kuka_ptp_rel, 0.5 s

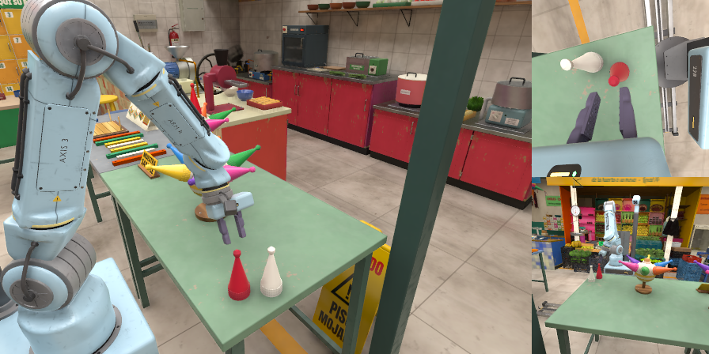R joints 36 14 40 135 -60 53 -64, 385 -78 983, -1 -37 -93, -100 1 0, 30. Torso joints 509. Camera 94 -589 1421, 55 71 -44, 79 -62 -1

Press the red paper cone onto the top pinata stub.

PTP_REL {A1 -1.79, A2 5.01, A3 -3.93, A4 2.10, A5 -7.76, A6 -4.36, A7 8.93}
